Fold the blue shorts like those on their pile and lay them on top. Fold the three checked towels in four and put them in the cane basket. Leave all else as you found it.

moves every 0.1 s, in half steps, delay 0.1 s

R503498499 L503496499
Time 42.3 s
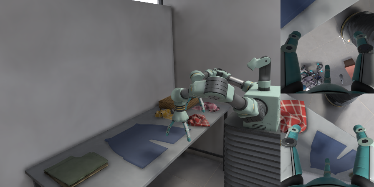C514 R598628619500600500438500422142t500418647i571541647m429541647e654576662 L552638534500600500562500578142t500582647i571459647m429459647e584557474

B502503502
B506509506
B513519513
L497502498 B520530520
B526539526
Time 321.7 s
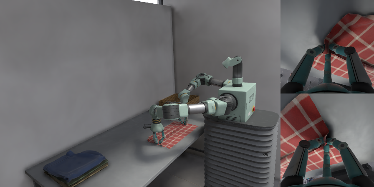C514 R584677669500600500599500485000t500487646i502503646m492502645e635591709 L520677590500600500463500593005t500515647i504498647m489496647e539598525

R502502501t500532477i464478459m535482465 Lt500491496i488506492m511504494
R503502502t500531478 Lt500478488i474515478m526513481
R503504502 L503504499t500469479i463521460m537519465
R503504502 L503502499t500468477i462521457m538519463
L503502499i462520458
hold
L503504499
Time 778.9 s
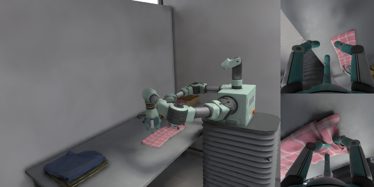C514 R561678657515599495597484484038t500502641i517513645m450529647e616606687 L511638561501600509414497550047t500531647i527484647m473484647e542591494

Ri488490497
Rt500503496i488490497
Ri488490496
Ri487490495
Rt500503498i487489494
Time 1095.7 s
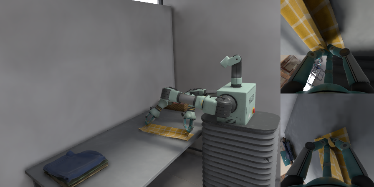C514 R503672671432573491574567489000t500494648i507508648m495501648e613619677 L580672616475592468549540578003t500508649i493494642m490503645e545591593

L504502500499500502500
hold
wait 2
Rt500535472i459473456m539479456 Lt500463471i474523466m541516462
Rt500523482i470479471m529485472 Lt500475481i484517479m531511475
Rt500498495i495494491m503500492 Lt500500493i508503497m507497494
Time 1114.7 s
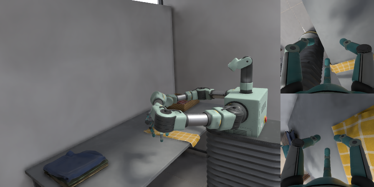C514 R508659632432573491573567489043t500471647i525515647m475515647e619610639 L521642532500600500412500548077t500546647i540477647m459477647e523589458

L503496502 B462559501
B465554500
B469548501
B474541501
B479533501
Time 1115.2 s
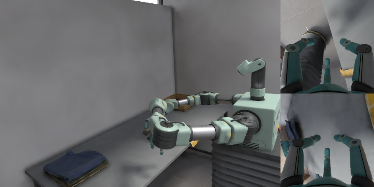C514 R505659599432573491573567489043t500471647i525515647m475515647e615610609 L518642499500600501412500547077t500546647i540477647m459477647e520589428

B485524500
B491514500
hold
hold
hold
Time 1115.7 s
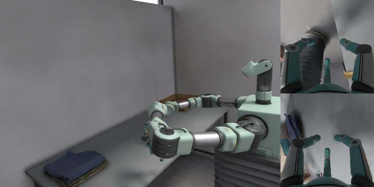C514 R504659589432573491573567489043t500471647i525515647m475515647e614611601 L517642489500600500412500547077t500546647i540477647m459477647e520589420

hold
hold
hold
hold
hold
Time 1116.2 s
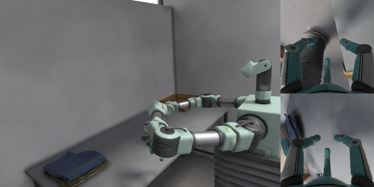C514 R503659589432573491573567489043t500471647i525515647m475515647e614610601 L517642489500600500412500547077t500546647i540477647m459477647e520589419

R509496501t500498500i502501500m498501500
R515494502t500491500i508504500m492504500
R522492502
R526490504m495503500
R530488505497502501500
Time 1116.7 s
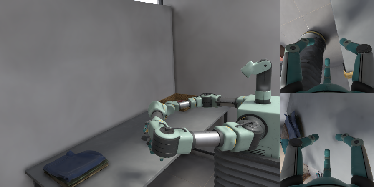C514 R505659590432573491573567489058t500463647i532518647m468518647e616610603 L517642490500600500412500547077t500546647i540477647m459477647e520589419

R533488507
R540488508
R544488509498502499500
R549486509498502499500
R553486510497502501500
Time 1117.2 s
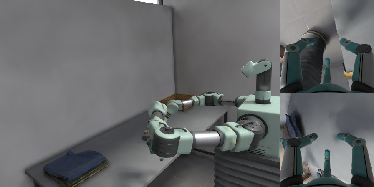C514 R512657591432573491573567487060t500462647i533519647m467519647e623608608 L517642490500600500412500547077t500546647i540477647m459477647e520589419

R557486510497502501500
R563488509497504501500
R567488509496504500500
R572490510
R574492511496502500500
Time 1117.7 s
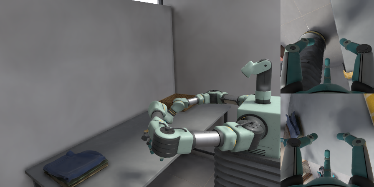C514 R524655593432572491573567484060t500462647i533519647m467519647e635607614 L517642490500600500412500547077t500546647i540477647m459477647e520589419

R575492509496504500500
R576494507
R576494507496504500500
R576496507
R575496504496504500500
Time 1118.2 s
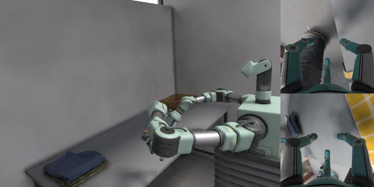C514 R538654595431572491572566481060t500462647i533519647m467519647e648607619 L517642490500600500412500547077t500546647i540477647m459477647e520589419

R575496504
R574496502496504500500
R574498502496504502500
R574500502495504504500
R577502501496504507500
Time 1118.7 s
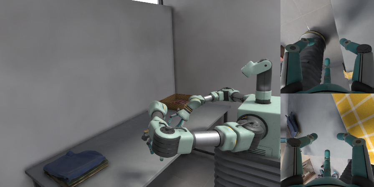C514 R553654596431572491571566477060t500462647i533519647m467519647e663608622 L517642490500600500412500547077t500546647i540477647m459477647e520589419

R580506500496502510500e587508505
R583510500497502512500
R584514498497502512500
R585518496495504511500
R585520496495504511500
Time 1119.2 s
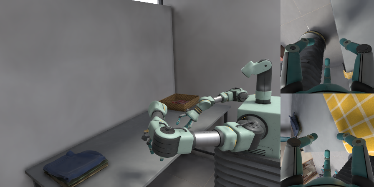C514 R569656597426566491566570474060t500462647i533519647m467519647e682611622 L517642490500600500412500547077t500546647i540477647m459477647e520589420

R583524495495504511500 L501498498
R581526494497502512500
R575528493497502512500
R572530491497502512500
R565530491497504512500
